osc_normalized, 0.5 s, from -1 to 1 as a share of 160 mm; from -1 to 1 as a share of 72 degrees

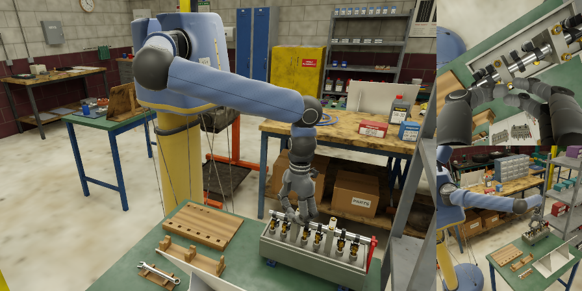R 831 -383 175, 0 1 -100, 93 -36 -1, 0, tips 0 -13 160, 15 14 162, -15 0 155. Camera 1124 -1099 763, -59 70 -41, 77 64 -2

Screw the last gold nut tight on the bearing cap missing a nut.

[-0.002, -0.008, -0.001, 0.000, 0.000, 0.000, 0.87, 0.000, -0.091, 0.029, 0.000, 0.107, 0.027, 0.000, 0.077, 0.013]
